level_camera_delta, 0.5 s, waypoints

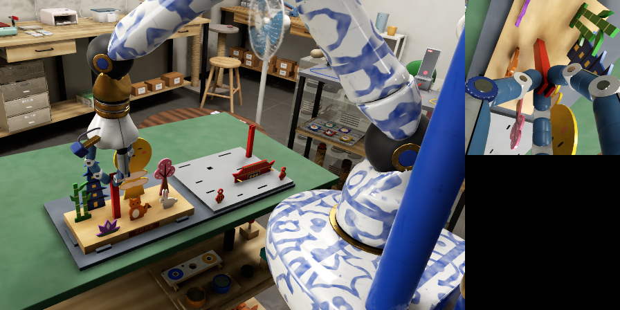R -199 422 661, -5 99 9, -61 -10 79, 9, tips 0 -10 145, 13 7 147, -12 6 147. Base. Camera 1334, 4 47 88, 100 -9 0

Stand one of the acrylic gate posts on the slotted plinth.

R500510500500500500491t500504498i485497493m514497493 B500500500
